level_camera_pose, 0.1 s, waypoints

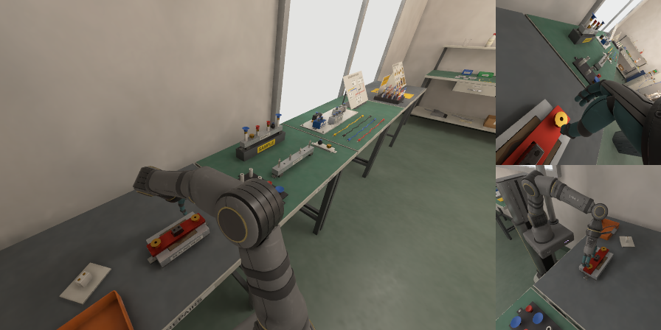R -191 510 469, -1 100 -1, 64 2 76, 49, tips 13 9 105, 18 70 106, 3 70 105. Base. Camera 625, 0 58 82, 100 0 0
R452627367499600499564502576049t500500500i500500500m500500500 B500500500

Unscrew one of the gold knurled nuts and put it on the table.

R453632367500600500592500540049i500501500 B500499500
